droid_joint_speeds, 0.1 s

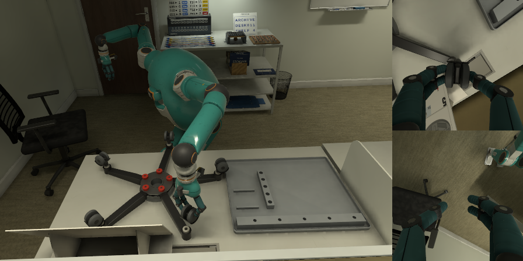R joints 114 139 -86 130 107 -86 -84, 283 -474 191, 1 0 -100, -18 98 0, 38, tips 0 -28 146, 12 27 147, -12 27 146. L joints 80 113 -78 62 -64 79 78, 360 727 148, -2 3 -100, -33 94 4, 36, tips 0 26 145, 12 -27 147, -12 -27 146. Torso joints 381. Base. Camera 631 1251 872, -41 -71 -56, -85 52 -3

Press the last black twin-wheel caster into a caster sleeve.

[-0.01, -0.02, -0.05, -0.07, -0.01, 0.03, -0.06, 0.70, 0.000, 0.000, 0.000, 0.000, 0.000, 0.000, 0.000, 0.000, 0.000, 0.02, 0.02, 0.04, 0.07, -0.06, 0.02, 0.08, 0.83, 0.000, 0.000, 0.000, 0.000, 0.000, 0.000, 0.000, 0.000, 0.000, 0.000, -0.004, 0.006, 0.01]
